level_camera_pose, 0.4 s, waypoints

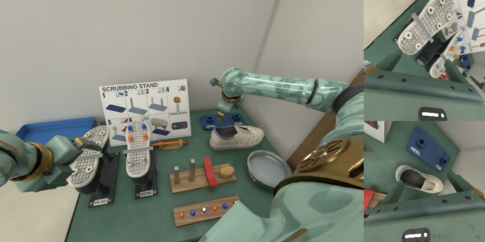R 198 419 531, 15 89 43, 55 -43 71, 110. L -275 365 226, 3 87 50, 67 -39 64, 110. Base. Head -38 42. Camera 1425, 0 67 74, 100 0 0
R550605383515589543555457571110 L431591307503587550567461564110 B500500500 E500500

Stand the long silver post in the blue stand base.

R549605383 B476448583
